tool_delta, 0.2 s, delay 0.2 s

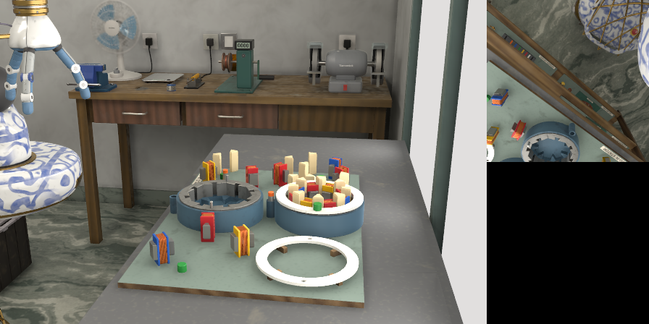R -377 219 1068, 0 100 0, -4 0 100, 142, tips 0 -82 147, 71 41 147, -71 41 147. Base. Camera 528, 0 31 95, 100 1 0

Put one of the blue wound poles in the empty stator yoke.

R499501500500500500500 B580522499
